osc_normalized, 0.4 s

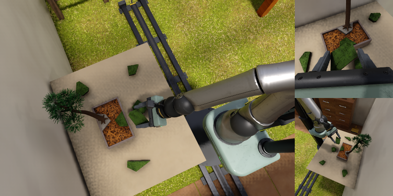R 422 -193 146, 69 -23 -68, -31 -95 0, 69. Base. Camera 454 -30 1041, -10 -24 -97, -91 41 0

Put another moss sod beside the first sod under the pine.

[0.036, -0.037, -0.007, 0.008, -0.004, 0.175, -0.18, 0.000, 0.000, 0.000]
